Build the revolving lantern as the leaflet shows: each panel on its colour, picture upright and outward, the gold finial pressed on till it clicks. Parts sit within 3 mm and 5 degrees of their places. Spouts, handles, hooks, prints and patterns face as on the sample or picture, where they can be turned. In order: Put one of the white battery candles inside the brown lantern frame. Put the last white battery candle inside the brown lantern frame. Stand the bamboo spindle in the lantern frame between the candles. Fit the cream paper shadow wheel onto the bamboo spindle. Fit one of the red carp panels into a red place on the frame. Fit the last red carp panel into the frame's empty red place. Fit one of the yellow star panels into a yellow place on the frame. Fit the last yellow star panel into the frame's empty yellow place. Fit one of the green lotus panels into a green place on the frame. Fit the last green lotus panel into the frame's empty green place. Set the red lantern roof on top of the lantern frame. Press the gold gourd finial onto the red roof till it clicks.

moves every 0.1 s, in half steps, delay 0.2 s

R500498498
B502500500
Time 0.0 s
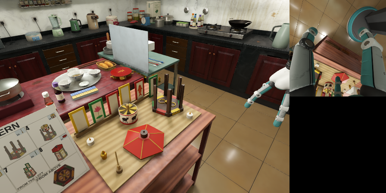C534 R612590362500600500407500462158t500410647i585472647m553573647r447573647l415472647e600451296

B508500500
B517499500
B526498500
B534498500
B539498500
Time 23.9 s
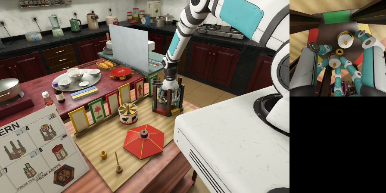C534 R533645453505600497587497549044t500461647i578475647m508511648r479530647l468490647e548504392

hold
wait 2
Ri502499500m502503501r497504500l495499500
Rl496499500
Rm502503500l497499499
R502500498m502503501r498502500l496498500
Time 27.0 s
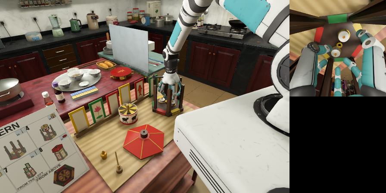C534 R533628453505600498587497549055t500461647i580474647m514520647r475535647l461488647e550489387

R494408486498494500500
R479416462498482500500
R461434435498466500500
R446454411498454500500
R438472397496446502500
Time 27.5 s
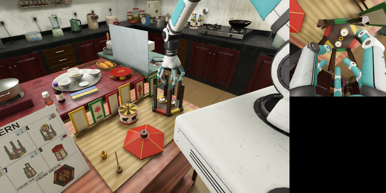C534 R530604448505600498582498557055t500461647i580474647m514520647r475535647l461488647e550471375

R434482393496444502500
R434492393496444502500
R436502393496444502500
R436512395496446502500
R436518395496446502500
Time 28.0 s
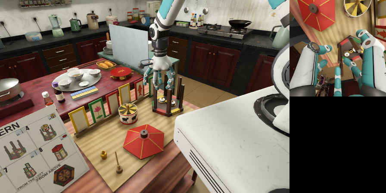C534 R512599420505600498544500590055t500461647i580474647m514520647r475535647l461488647e542460360

R436520395496446502500
R438522395496446502500
R438522395496446502500
R436522393496446502500
R436520393496446502500
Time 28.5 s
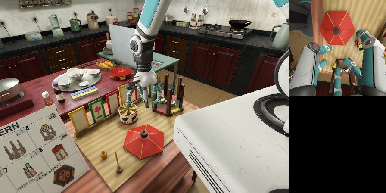C534 R494604392505600498494503600055t500461647i580474647m514520647r475535647l461488647e531459349

R438520395496446502500
R436520395496446504500
R436520395496446504500
R440520401498448502500
R446518413498454502500
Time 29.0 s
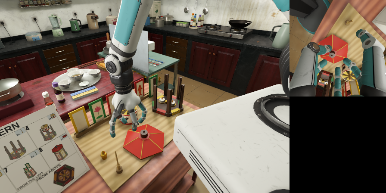C534 R476610363505600498445505584055t500461647i580474647m514520647r475535647l461488647e519461337

R461518435496466502500
R479522462498480502500
R494520484498492502500
R500510494
hold
